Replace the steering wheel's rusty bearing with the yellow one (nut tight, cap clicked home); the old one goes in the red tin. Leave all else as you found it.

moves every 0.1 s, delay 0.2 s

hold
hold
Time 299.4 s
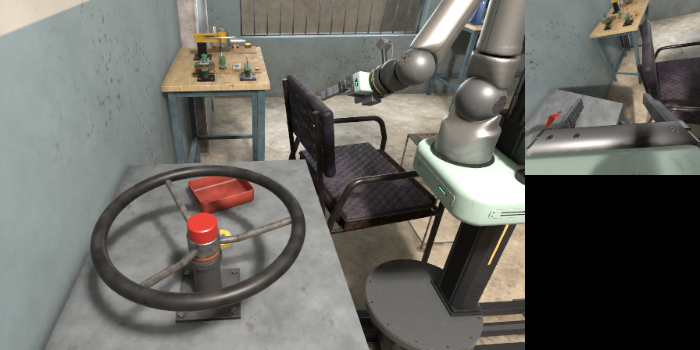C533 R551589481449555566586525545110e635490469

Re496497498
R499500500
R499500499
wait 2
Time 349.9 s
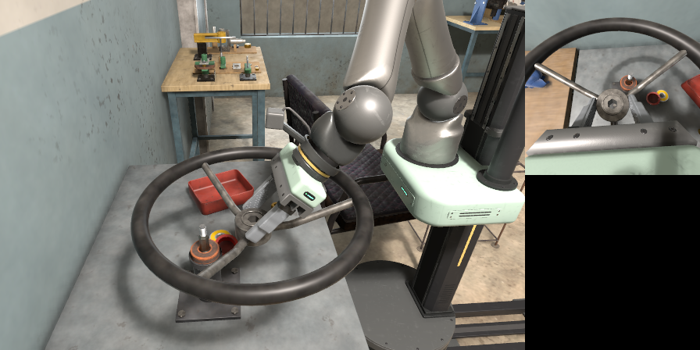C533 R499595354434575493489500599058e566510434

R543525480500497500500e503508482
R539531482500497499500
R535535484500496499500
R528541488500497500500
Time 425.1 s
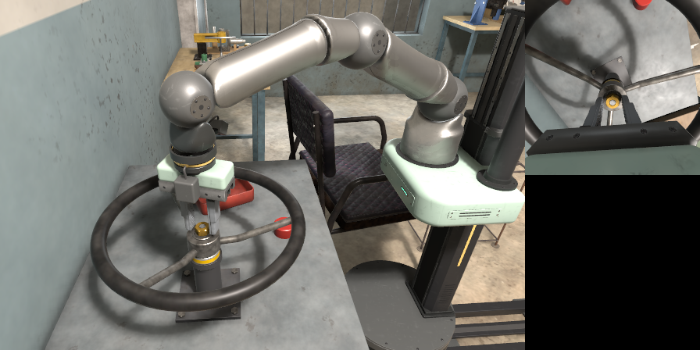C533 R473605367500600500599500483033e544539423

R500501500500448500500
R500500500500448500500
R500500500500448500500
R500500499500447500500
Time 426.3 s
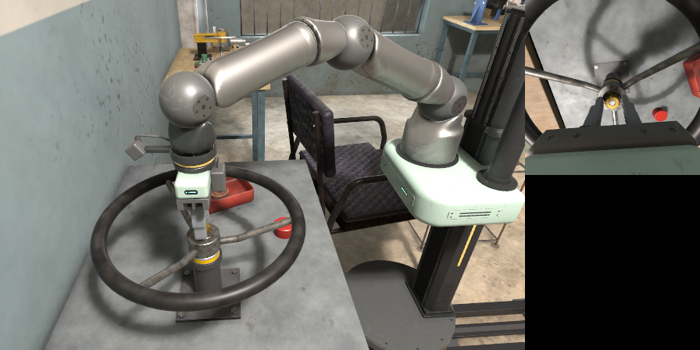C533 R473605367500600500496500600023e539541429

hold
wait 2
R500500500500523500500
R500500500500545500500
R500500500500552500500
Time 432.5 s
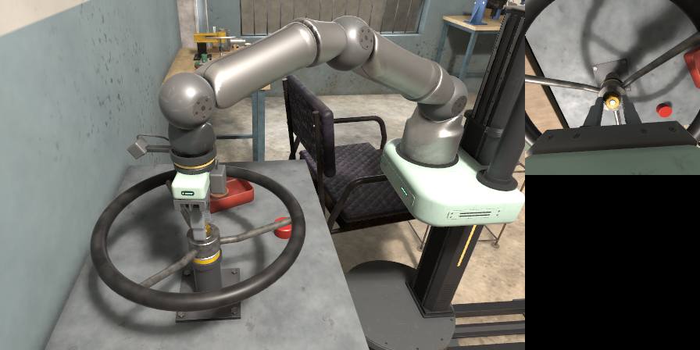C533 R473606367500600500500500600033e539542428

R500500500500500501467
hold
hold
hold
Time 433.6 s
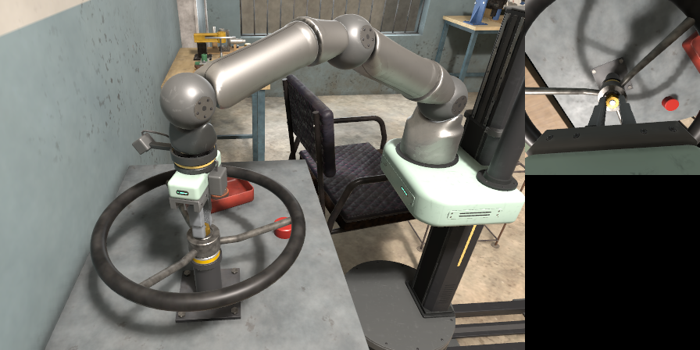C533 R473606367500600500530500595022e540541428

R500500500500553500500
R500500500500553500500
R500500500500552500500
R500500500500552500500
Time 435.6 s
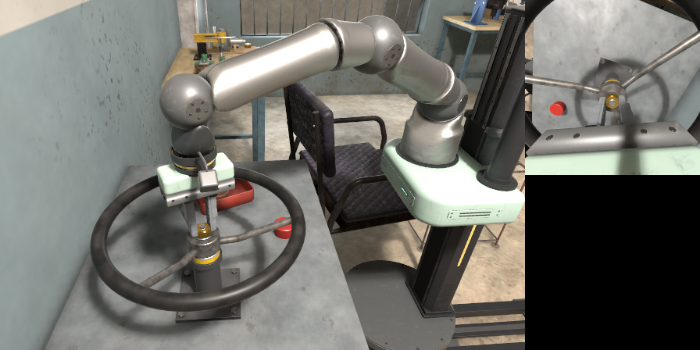C533 R473606367500600500404500471022e549540416

R500500500500528500500
R500500500501518500500
hold
R500500500500503500500
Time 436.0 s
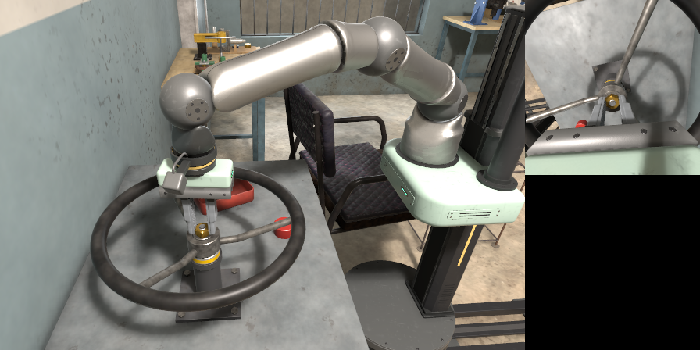C533 R473606367500600499400500509024e550540414

hold
R500500500500502500526
hold
hold
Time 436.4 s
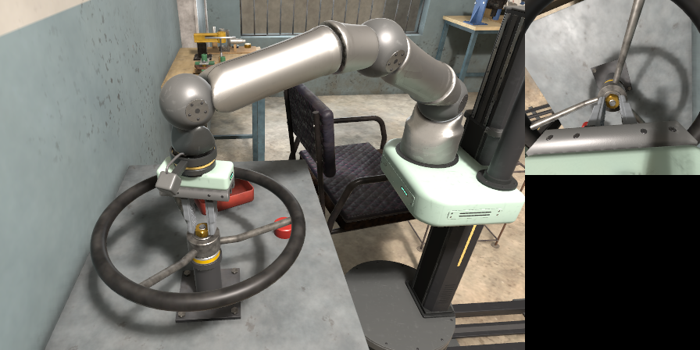C533 R473606367500600500401500515024e550540414

hold
R500499500
R500492500
R501483501499500500500
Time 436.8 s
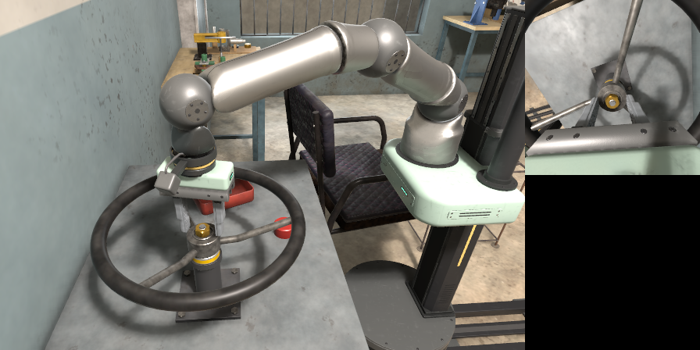C533 R473606367500600500401500516050e550540414

R505472507497502502500
R511466514495505503500
R519468522493508505500
R525478529492510506500e545442524
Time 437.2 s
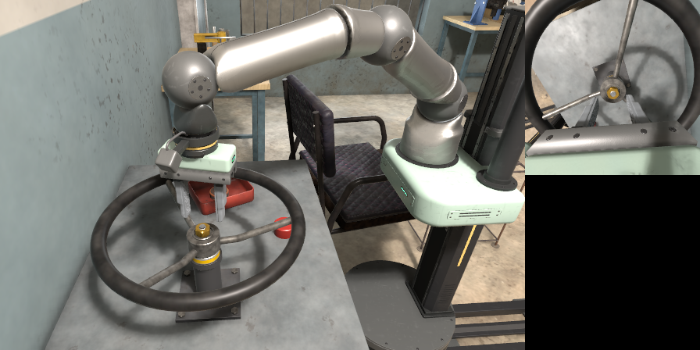C533 R474597369498600497402499519050e552535416

R530487535491510506500e546447529
R531495537490510505522
R531501538490510505500
R532506538490510505500
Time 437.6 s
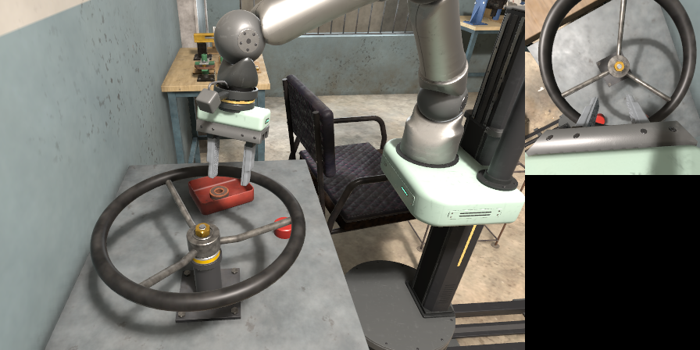C533 R486588383488598484406494533050e570511427

R531512536489510504500
R529518535489510504500
R526526531489510504500
R524531526488509503500
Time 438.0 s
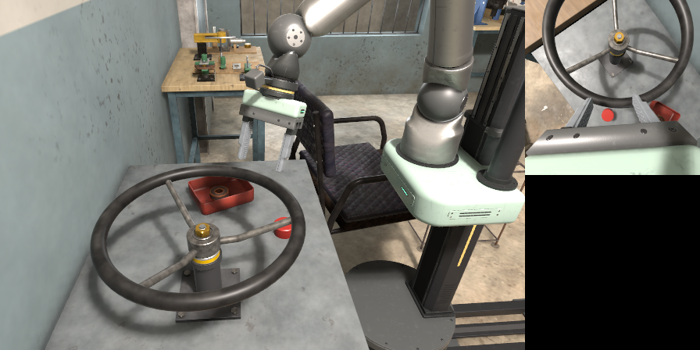C533 R499591399477593471413494549072e586497444

R516531519490507502500
R509527513493506502500
R507526508493505502500
R507526507493505502500
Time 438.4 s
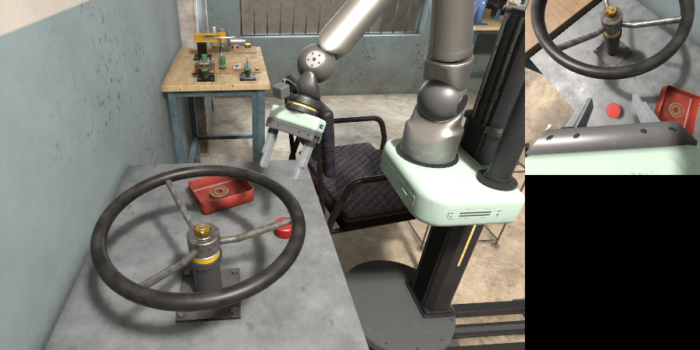C533 R508604409468586460420498560072e591493455

R504526505494505502500
R502525502495505502500
R502525502495505502500
R502529502497505503500e481512474
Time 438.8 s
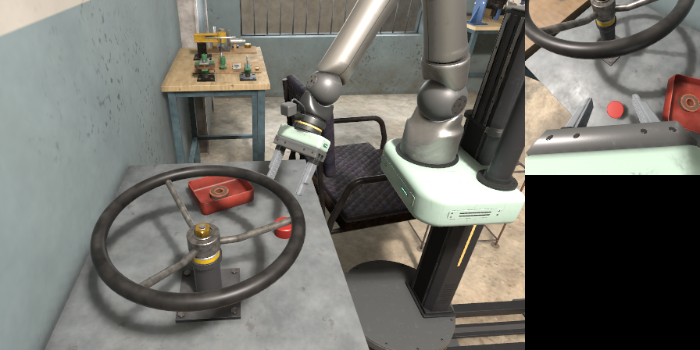C533 R510616412462581455425502566072e584495456

R500533501500504504500e480517463
R499530500501503503500
R499521502
R500511501
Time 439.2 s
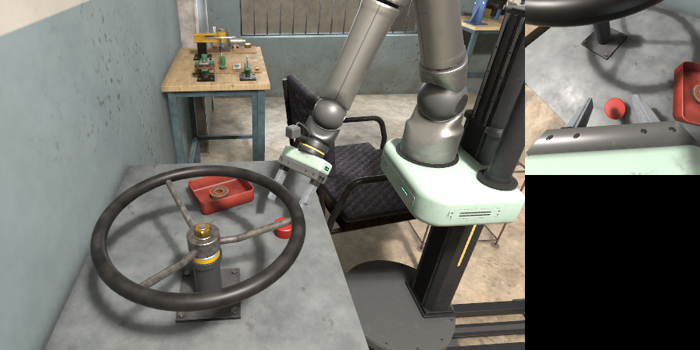C533 R511629412456578455429501571072e575500446

R500504500
hold
hold
R500508500
R500516500
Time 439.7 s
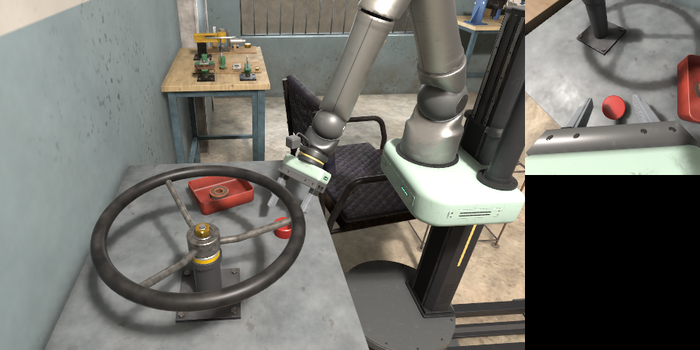C533 R511634413455577456430500572072e571504440

R499517499
R500514500
R501513500
R500513500
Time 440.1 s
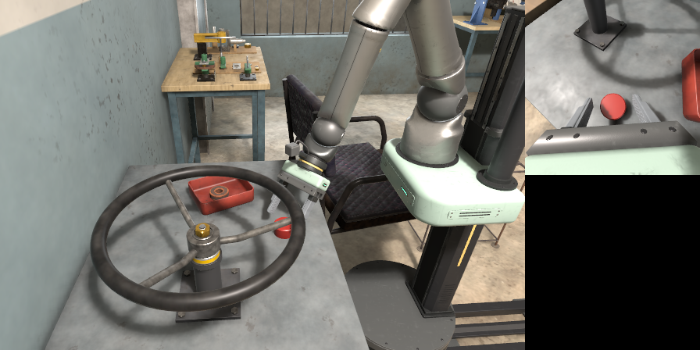C533 R511640413455577456430501572072e566509436

R500511500
R500507500
hold
R500501500
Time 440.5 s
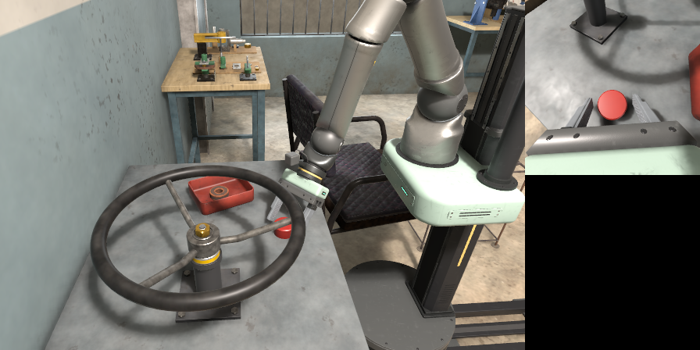C533 R511645413455577456430501572072e562513433

R500500500500500500460
R500500500500500500460
R500500500500500500460
R500500500500500500490
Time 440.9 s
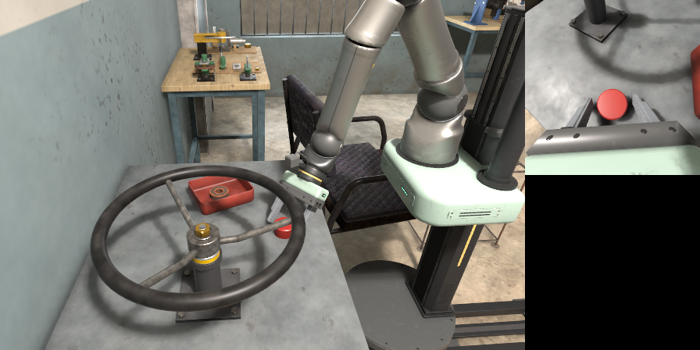C533 R511645413455577456430501572064e562513432

R500500500500500500490
R500500500500500500490
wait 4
R500492500
R500483500
R500469500
R500458499500499500500
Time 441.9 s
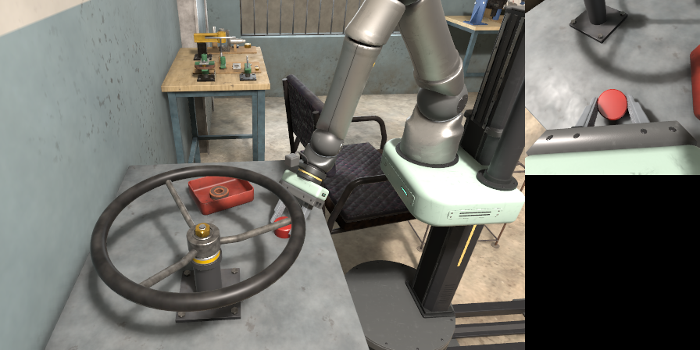C533 R511644413455577456430500572050e563512433

R500451498500498500500
R499448498500497500500
R498449497500497500500
R497453496500497500500
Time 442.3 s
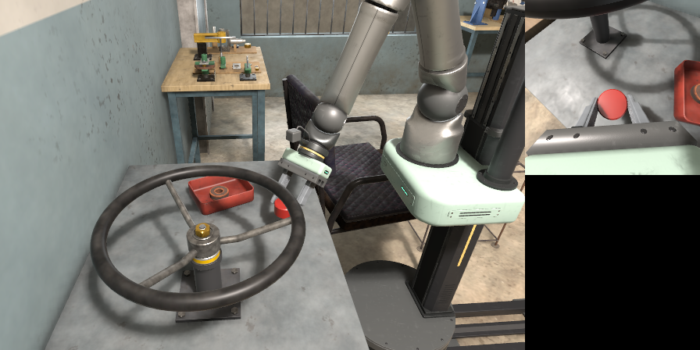C533 R511624412456577455429500570050e580497450

R495455494500497500500
R494455493500497500500
R493456491
R489455487500498499500
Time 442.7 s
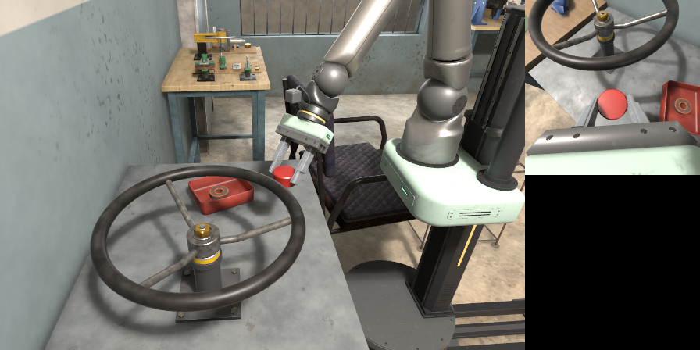C533 R509602410457577453426500567050e594491461

R484455481500497499500
R478462474501497500500
R472473467501497500500
R468488461500497500500e473509475
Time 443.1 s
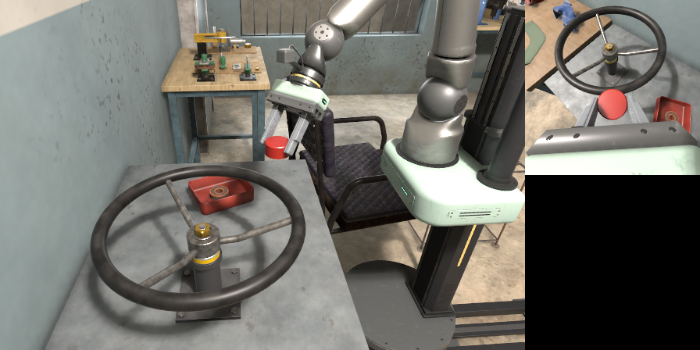C533 R504584405459577451423500564050e599490462

R466501459499497500500e467513469
R467512459499497501500
R467519461499497501500
R468524463499497500500
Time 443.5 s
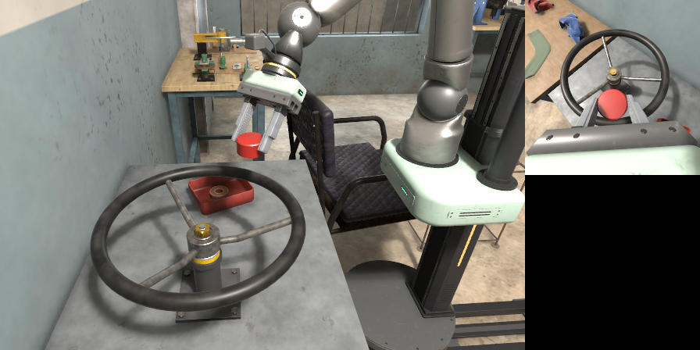C533 R491578388462578450420500561050e588494452

R470529466500497500500
R476532471
R482531479499499501500
R490524490
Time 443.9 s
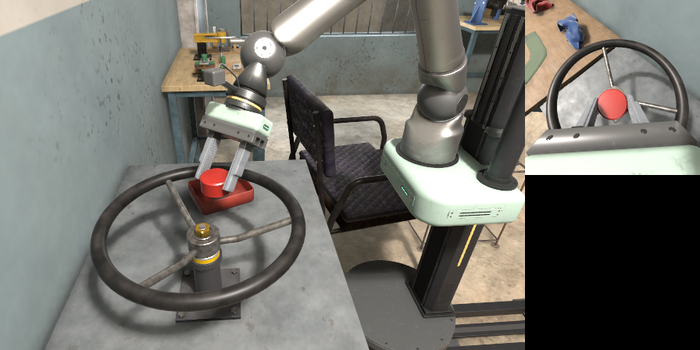C533 R475590370465578448417500556050e568507436

R497515498
R500507500
hold
hold
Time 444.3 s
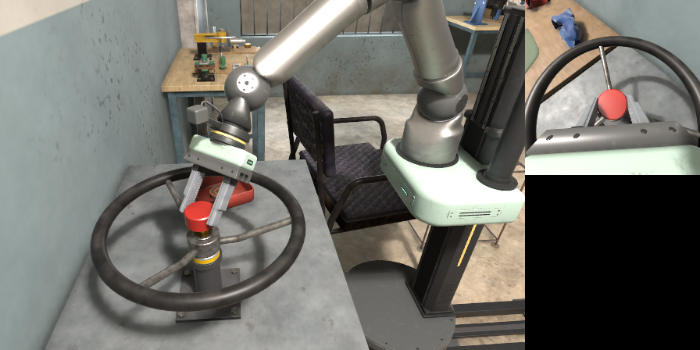C533 R472599366464577447417500556050e563511434

hold
R501503500
R501507500
R500510501
R500512501
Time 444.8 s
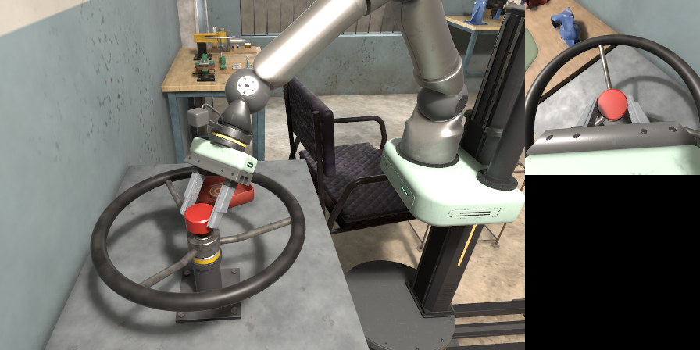C533 R472600366465577447417500556050e563512434

R500511500
R500510500
R500510500
R500514500
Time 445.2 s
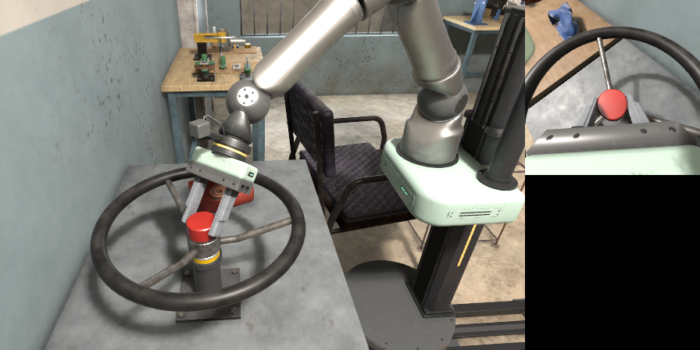C533 R472604366465577447417500556050e561513435

R500516500
R500517500
R500518500
hold
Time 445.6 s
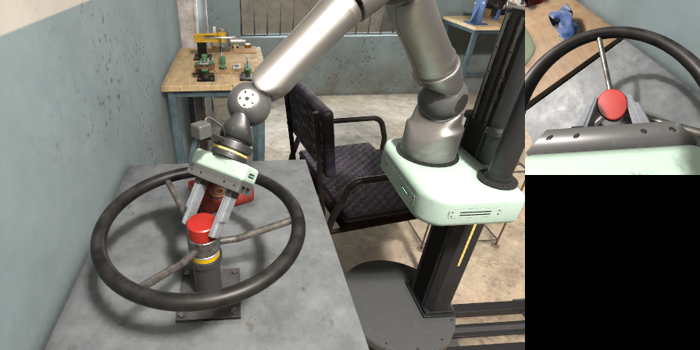C533 R472605366464576446417500556050e560513435

hold
R500515500
R500513500
R500508500
R500503500
R500501500
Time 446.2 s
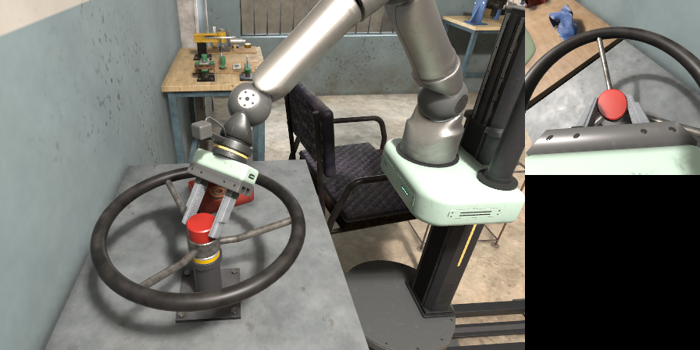C533 R472605366464576446417500556050e560513436

R500498500
hold
hold
R500498500501500500522
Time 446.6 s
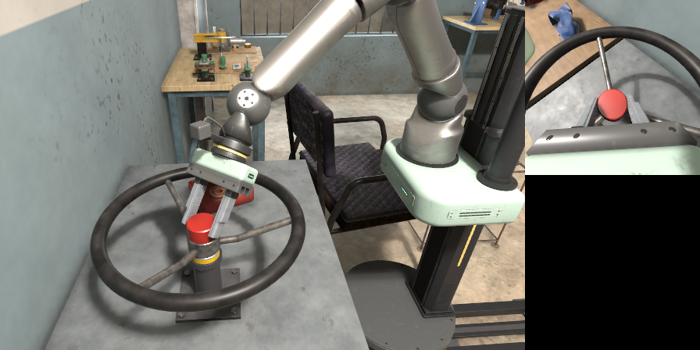C533 R472605366464577447417500556050e561513435

hold
hold
R501501501
R501498500
